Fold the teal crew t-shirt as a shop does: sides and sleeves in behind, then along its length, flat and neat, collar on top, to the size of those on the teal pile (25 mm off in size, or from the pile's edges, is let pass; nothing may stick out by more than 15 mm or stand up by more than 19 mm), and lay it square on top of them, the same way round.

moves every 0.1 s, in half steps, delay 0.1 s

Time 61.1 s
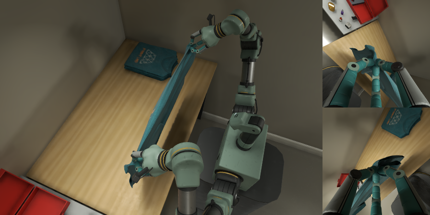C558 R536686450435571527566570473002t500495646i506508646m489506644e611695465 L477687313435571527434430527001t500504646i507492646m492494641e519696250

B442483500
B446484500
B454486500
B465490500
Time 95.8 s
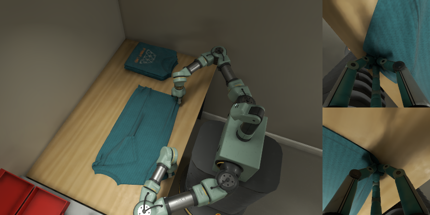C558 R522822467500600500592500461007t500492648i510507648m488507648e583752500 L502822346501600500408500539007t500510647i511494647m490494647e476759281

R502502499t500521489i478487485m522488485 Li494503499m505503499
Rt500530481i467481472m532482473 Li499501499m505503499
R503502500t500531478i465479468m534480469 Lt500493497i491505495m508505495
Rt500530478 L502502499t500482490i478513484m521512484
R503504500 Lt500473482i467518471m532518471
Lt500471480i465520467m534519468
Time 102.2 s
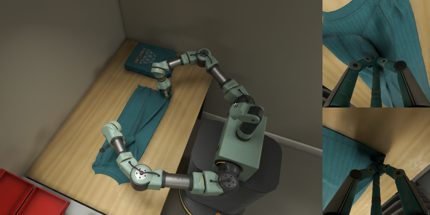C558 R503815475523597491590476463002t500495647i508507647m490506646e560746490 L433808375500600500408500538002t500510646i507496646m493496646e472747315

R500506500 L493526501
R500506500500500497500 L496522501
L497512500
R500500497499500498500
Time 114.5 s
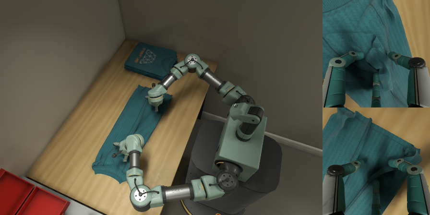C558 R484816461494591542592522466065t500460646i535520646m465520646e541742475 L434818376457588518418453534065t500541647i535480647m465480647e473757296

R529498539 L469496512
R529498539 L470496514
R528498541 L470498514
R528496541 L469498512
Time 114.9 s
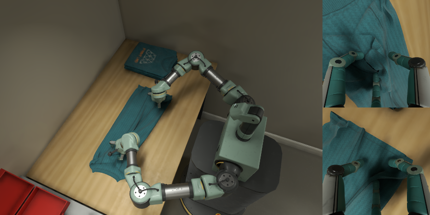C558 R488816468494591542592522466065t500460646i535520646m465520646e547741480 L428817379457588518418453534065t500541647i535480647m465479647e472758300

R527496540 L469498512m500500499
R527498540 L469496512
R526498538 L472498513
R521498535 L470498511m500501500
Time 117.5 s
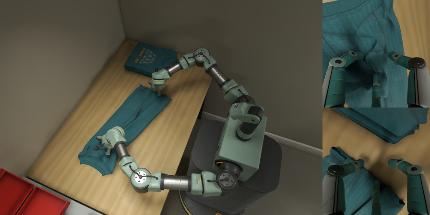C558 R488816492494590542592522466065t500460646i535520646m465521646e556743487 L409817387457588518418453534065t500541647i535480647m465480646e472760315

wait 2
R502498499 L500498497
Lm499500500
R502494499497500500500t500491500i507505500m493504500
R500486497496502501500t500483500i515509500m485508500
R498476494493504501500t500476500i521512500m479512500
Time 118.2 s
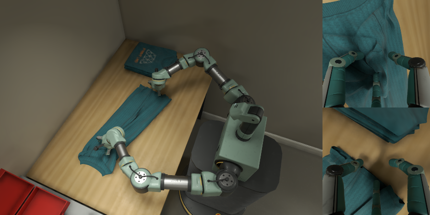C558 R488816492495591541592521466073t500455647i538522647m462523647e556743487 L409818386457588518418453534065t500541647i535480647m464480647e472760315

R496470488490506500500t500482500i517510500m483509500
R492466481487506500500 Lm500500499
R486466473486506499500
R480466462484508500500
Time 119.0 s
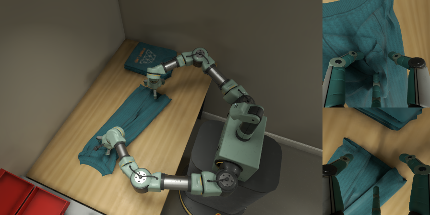C558 R482807482497596527589515456117t500433647i558534647m442533647e552739484 L409818386457588518418453534065t500541647i535480646m465480646e472760315

R460496429482510500500 Lm501501501
R462504431482510500500
R466512435482510500500
R470520444482508500500
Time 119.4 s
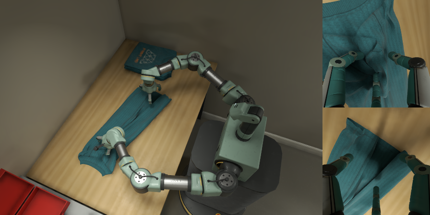C558 R475807470499599516586509449117t500433647i558534647m442533647e545741478 L409818386457588518418453534065t500541647i535480646m465480647e472760315

R474526452483508501500
R480532462484508500500
R486534470486508501500
R492534481487506500500
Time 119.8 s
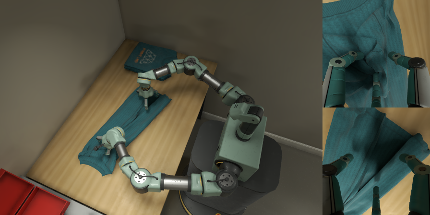C558 R470812461500600506583503445117t500433647i558534647m442533647e539745474 L409818386457588518418453534065t500541647i535480646m465480647e472760315

R497532490488506502500 Lm500500499
R499524496493504501500
hold
hold
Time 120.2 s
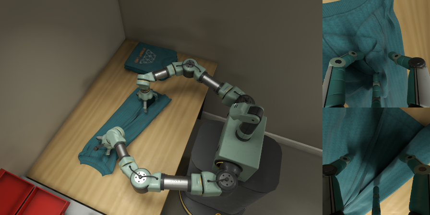C558 R469818459500600500581500442117t500433647i558534647m442533647e538750474 L409818386457588518418453534065t500541647i535480646m465480646e472760315

R503498497
Lm500500501
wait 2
R502500499
R502502499 L502500499
R502504499
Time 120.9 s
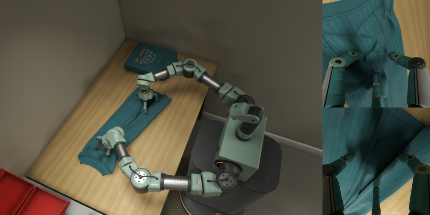C558 R469818459500600500581500442117t500433647i558534647m442533647e538751474 L409818386457588518418453534065t500541647i535480646m465479647e472760315

R502504499
R503504500
R504504499 L502500499
hold
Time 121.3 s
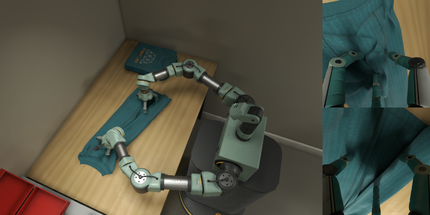C558 R469819459500600500581500442117t500433647i558534647m442533647e538752474 L409818386457588518418453534065t500541647i535480646m465479647e472760315

R503502497 Lm501501499
R502502499
R502504499 L502500499
R502504499
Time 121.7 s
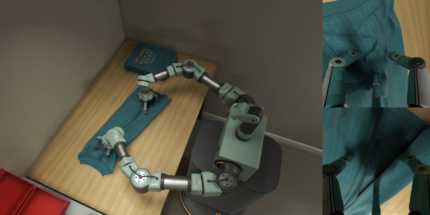C558 R469820459500600500581500442117t500433647i558534647m442533647e538752474 L409818386457588518418453534065t500541647i535480646m465480646e472760316

R502504499 L500500500
R502502499
R502502499
Lm500500501
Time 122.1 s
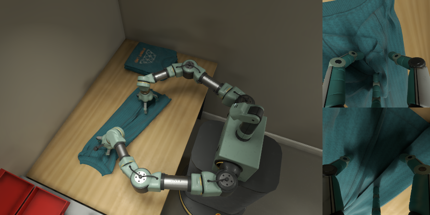C558 R469821459500600500581500442117t500433647i558534647m442533647e538753474 L408818387457588518418453534065t500541647i535480646m465480646e472760316

hold
hold
Rt500499500
Rm499501500
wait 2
R503500497
Ri500499500 Lm500499500
R504502499 L502500499
L503500497
R506502498 L509500495
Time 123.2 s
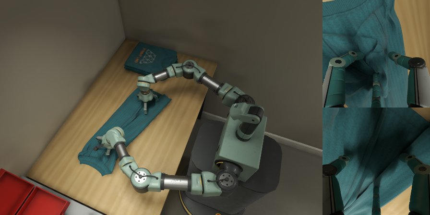C558 R469821459500600500581500442118t500432647i558533647m442534647e538753474 L408818387457588518418453534065t500541647i535480646m465480647e472761316

R507502497500498500500 L512502493498498501500
R512502496 L515502490498496501500i500500501
R513502494500496500500t500501500 L518504488m499499500
R516502495500496500500i500501500 L520504486500496500500
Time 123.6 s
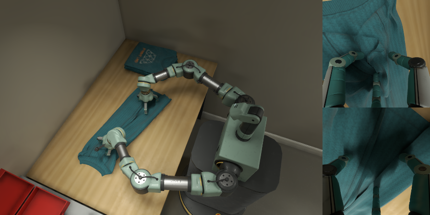C558 R470822459500600500582500442119t500432647i558533647m441533647e539753474 L410819386456588518418453533064t500541647i535481647m465481646e472760315

R518502493500496500500t500502500m501501500 L523506487500496500500i501498500
R519502492500496500500 L524508485500496500500m499497501
R519502492500494500500t500502500i501502500 L527508483500494500500m499496501
R519502492 L529510482i502496500
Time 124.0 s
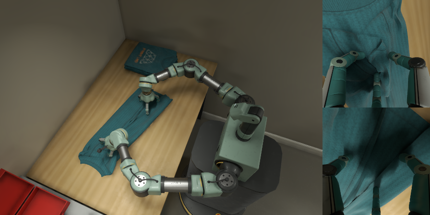C558 R472822458500600500583500444118t500432646i558533647m441533647e540753476 L413819384455588517418452531063t500541647i534482647m465483646e472760311

R519502492500494500500i501502499 L529512482499494498500m500494501
R521502491500494500500 L530514480499494498500i502494501m500493501
R521502491500494500500 L532516479499494498500i503493501m500492501
R521502491499494498500 L535518479499494498500m499491501
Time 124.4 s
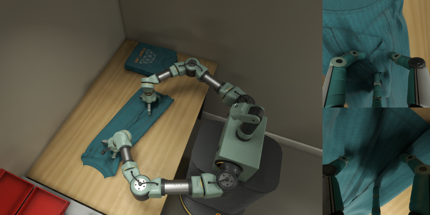C558 R475822457500600500585500447118t500433646i558534646m441533647e542753478 L417820381455588516417452528062t500541647i534483646m465484646e472760307

R521502491499494498500 L536520478499494498500i503492501m499490501
R521502491500494500500m502502499 L538520477499494498500i503491502m499489502
R522502490500494500500i501500500 L538522477497494497500i504490502m499488502
R522502490500494500500i501500501m502502500 L538524477497494497500i504488502m499487502
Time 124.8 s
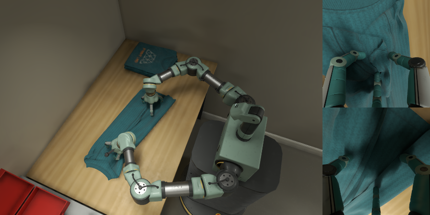C558 R478822456500600500586500450118t500433646i558534646m441533646e544753479 L422820379454587515416451525061t500541647i534484646m465484646e472760303

R522502490499494498500 L538526477497494497500i505487502m498486502
R522502492500494500500 L540526476497494497500i505486502m498485502
R522504492500494500500t500501501 L540528476497494497500i505485502m498484502
R521504491500494500500i501501500m500500501 L541528474497492497500i506484502m497483502
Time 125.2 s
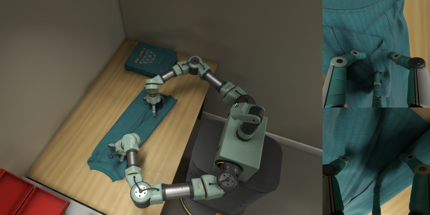C558 R481822454500600500588500453118t500433646i558533647m442535646e546752481 L428820376453587514416451523061t500541647i534484646m466484646e472760300

R521504491499494498500 L540530476i506483502m497482502
R521504491499494498500 L540530476496494495500
R519502492499494498500 L538530477496494495500i507482502m497481502
R519504492500494500500 L538530477496494495500i507481502m497480501
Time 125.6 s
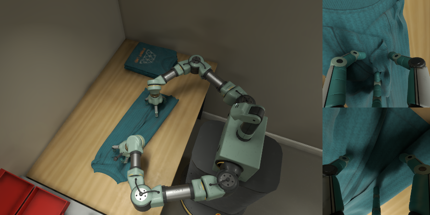C558 R484822453500600500590500456118t500432647i558533647m442534647e548752482 L433820373452587513415451520061t500541647i533484646m465484646e473759297

R518504493 L538530480496494495500i508480502m497479501
R518504493500496500500 L538530480496494495500i508479501
R516504495499496498500t500502500 L535530479i508478501m497478501
R516504495499496498500 L533530481495496497500i508478501
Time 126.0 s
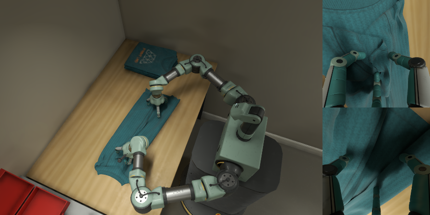C558 R487822452499600500591501458118t500433647i558533647m442534647e549752484 L438820371452587511414451517062t500541647i534483646m465483646e473759295

R513504494499496498500 L530530480495496497500i508478501m497478501
R513502494 L527528483m496479501
Rt500501500m500500499 L523528484496496495500i509479501
R507504497500498500500 Li509479501m496479501
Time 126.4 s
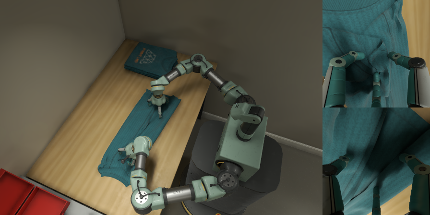C558 R489822451500600500592500460117t500433647i558533647m442534647e550752484 L442819369452587510414451516064t500541647i534481646m466481646e473758294

hold
Ri502502500 L511530491
Lm496480500
Rm499501500 Li510480501
Lm495480500
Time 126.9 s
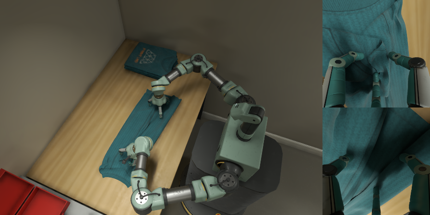C558 R490822451500600500592500461118t500433647i559534647m442533646e551752485 L443819369452587509414452515065t500541647i534479646m465479646e473758293

Rt500500499i501501499
Lm495481501
Rm499501501
Ri501501500 Li510481502
R502498499t500509501i493496500m508496500 L508526491t500508500i518477500m487477500
R502488499t500513501i489493501m510494500 L508520491t500509500i521475499m485476499
R502476499i489493501m510494500 L507516492i522475498m483476499
R502464499i489493500m511494500 L505518493497502493500i521477497m484478498
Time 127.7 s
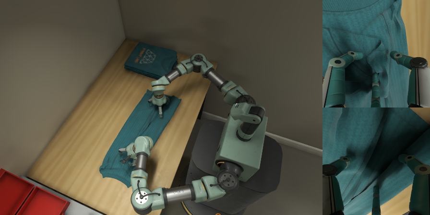C558 R490821451500600500592500461106t500440646i554531646m447531647e551752485 L443819369453588509414452515074t500547647i537476647m463475646e473757293

R503456503t500503500i490494500m510494500 L503522495496504488500i520480497m484482499
R503450507t500503500i490494500m510494500 L505524496493506482500i519483497m483484499
R507448512t500506500i489494500m510494500 L503526497492508481500i518486498m483487499
R508444516t500508500i489494500m510494500 L503526497492508478500i517488498m482488499
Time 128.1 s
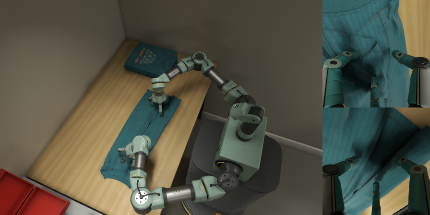C558 R490815452500600500592500461082t500447647i541523647m459524647e552748485 L443818369457590509412457517085t500549647i543469646m461469646e473757294

R509446521t500511500i491495500m510495500 L500524497491508476500i517490498m482489499
R511446527t500512500i495497500m505498500 L500524497491510474500i516492499m481489499
R515448531502498499500t500512500i497498500m504498500 L500524500491510474500i516494499m481490499
R519450536t500509498i487492496m513492496 L498522501491510474500i514496499
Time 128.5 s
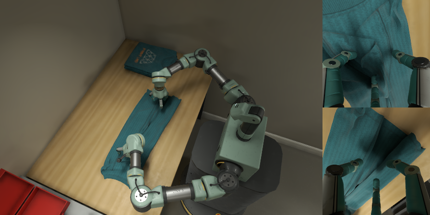C558 R492806455500600500592500461058t500459647i530517647m470518647e555742486 L443819369471595506407470523088t500549647i545467646m459471646e473756296

R519452539t500502500i499500500m501499500 L498520501490510475500i513498499m482490499
R518456542t500501500 L498520501491510476500i511499499m481491499
R520462543 L498518501492510478500i508501500
R520466543 L498518501492510481500i503503501m483492500
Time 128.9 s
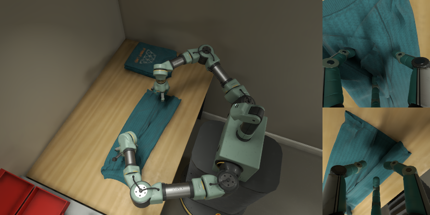C558 R495798462500600500592500462047t500466646i526515646m474515646e560738488 L442820369487599503405486529093t500549647i552466646m456472646e472755301

R520472540 L500516503493510482500i502505501m485493500
R516474536 L500514503493508485500i501506501m486495500
R513482526 L500514503494506489500t500498500i504502500m491498500
R507488515 L501512502t500485498i483511499m517512499
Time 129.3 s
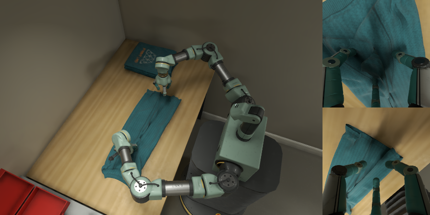C558 R498793469500600500592500462050t500466646i528517647m472517647e565735490 L442821369499600500406499534094t500549647i551470647m452470647e472755305

Lt500473494i466520494m534522492
Lt500469491i460524488m541526486
L500510497500500503500t500477493i471517489m531519488
Lt500488499i489506497m513507497
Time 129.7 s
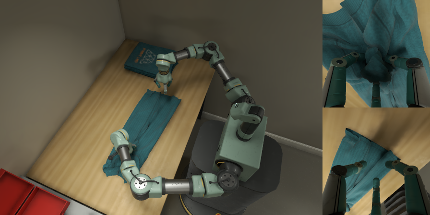C558 R499792472500600500592500462050t500466646i528517647m472517647e567734491 L442822370502600499406502535035t500524641i524486643m478488641e472755307

Lt500498504i503498504m499499505
Lt500501504i506496505m496498506
R505498496 Lt500500502
Lt500497501i502499502m499500503
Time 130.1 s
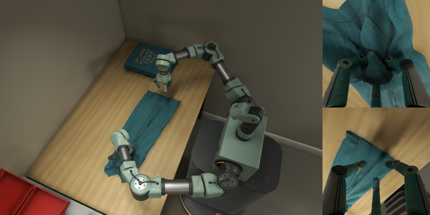C558 R499792472500600500592500462050t500466646i528517647m471517647e567734491 L442822370501600499406501535020t500518644i518490642m486492641e472755307

Lt500497501i502499502m498499503
R500498497 Lt500499501i502498502m497498503
Li503498502m496498503
Lt500501501i503498502
